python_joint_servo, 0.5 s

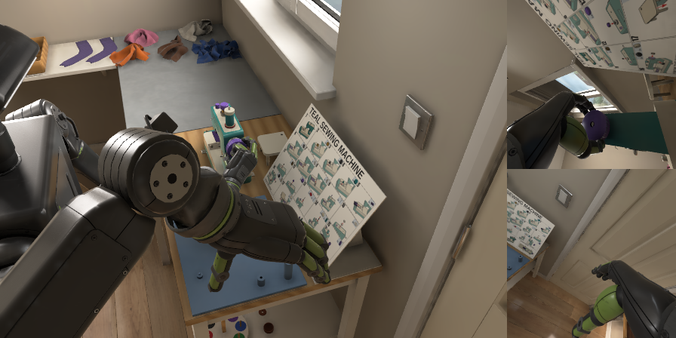R joints 8 118 32 111 -67 82 -146, 360 -336 510, 0 0 -100, 100 0 0, 96, tips 15 -12 123, 21 106 124, 4 106 125, -13 107 122, -28 104 102. L joints 18 16 -35 88 -84 -89 21, 499 334 172, 0 100 -2, -87 -1 -49, 51, tips 16 -13 124, 24 -79 125, 6 -79 125, -10 -43 56, -22 -42 51. Torso joints 424. Base. Camera 261 -632 930, 22 73 -64, 96 -30 -1
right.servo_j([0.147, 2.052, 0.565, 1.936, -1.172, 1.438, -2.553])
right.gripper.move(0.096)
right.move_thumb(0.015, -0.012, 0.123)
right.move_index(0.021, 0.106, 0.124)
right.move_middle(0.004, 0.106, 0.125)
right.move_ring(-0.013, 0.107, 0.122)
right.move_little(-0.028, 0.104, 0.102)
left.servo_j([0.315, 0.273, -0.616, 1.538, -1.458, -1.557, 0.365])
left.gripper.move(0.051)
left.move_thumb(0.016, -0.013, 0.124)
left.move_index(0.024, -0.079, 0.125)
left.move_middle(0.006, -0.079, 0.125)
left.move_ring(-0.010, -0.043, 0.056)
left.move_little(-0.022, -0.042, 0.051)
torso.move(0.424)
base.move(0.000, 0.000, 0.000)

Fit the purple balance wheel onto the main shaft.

left.servo_j([0.306, 0.295, -0.602, 1.546, -1.447, -1.545, 0.375])
left.gripper.move(0.036)
left.move_thumb(0.018, -0.039, 0.119)
left.move_index(0.023, -0.066, 0.123)
left.move_middle(0.006, -0.065, 0.121)
left.move_little(-0.021, -0.042, 0.051)
